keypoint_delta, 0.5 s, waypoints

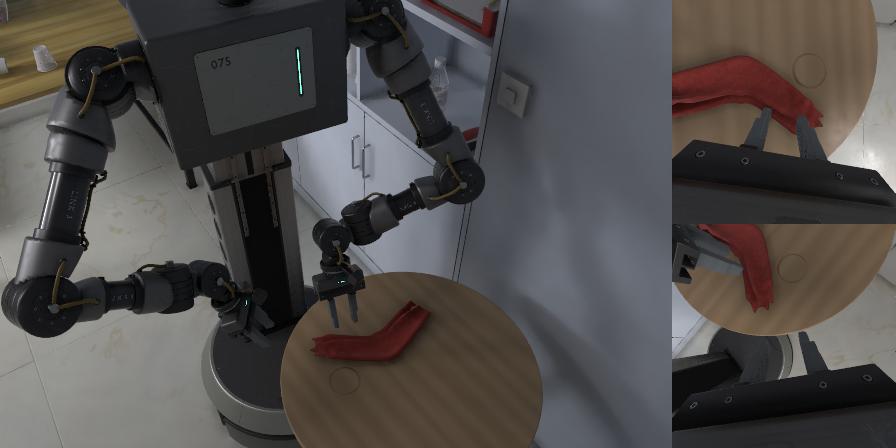R -190 1076 747, 48 88 -3, -5 0 -100, 41. L -15 1119 811, 13 89 -43, -94 -4 -35, 36. Base. Camera 1818, -2 70 71, 100 3 0

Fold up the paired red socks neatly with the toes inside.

R500500500 L477502486460498511467494467 B500500500
